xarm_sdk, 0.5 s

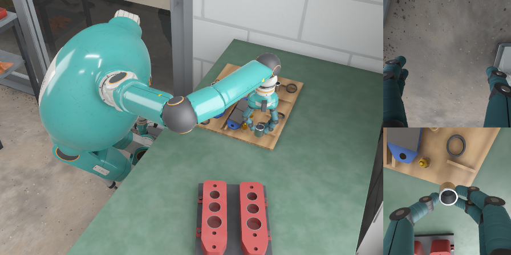R 522 -333 929, 1 0 -100, 99 -13 1, 23, tips 0 -20 145, 12 21 147, -12 19 147. L 85 354 217, 0 0 -100, 0 -100 0, 126, tips 0 75 145, 12 -74 147, -12 -74 147. Base. Camera 242 -1273 1812, 5 73 -68, 100 -7 0
right.set_servo_cartesian([522.1, -333.1, 928.6, 179.4, 0.2, 82.6])
right.set_gripper_position(153)
right.move_thumb(0.0, -20.0, 145.3)
right.move_index(11.5, 20.9, 146.8)
right.move_middle(-11.5, 18.6, 146.5)
left.set_servo_cartesian([85.2, 353.6, 217.0, -179.7, 0.1, 0.0])
left.set_gripper_position(850)
left.move_thumb(0.0, 75.1, 145.4)
left.move_index(11.5, -74.1, 146.5)
left.move_middle(-11.5, -74.1, 146.5)
base.move(0.0, 0.0, 0.0)

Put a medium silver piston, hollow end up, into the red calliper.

right.set_servo_cartesian([486.8, -472.8, 977.7, 179.5, 0.2, 82.6])
right.set_gripper_position(54)
right.move_thumb(0.0, -3.2, 138.8)
right.move_index(11.5, 7.0, 141.8)
right.move_middle(-11.5, 6.8, 142.8)
left.set_servo_cartesian([85.1, 353.5, 217.1, -179.7, 0.1, 0.0])
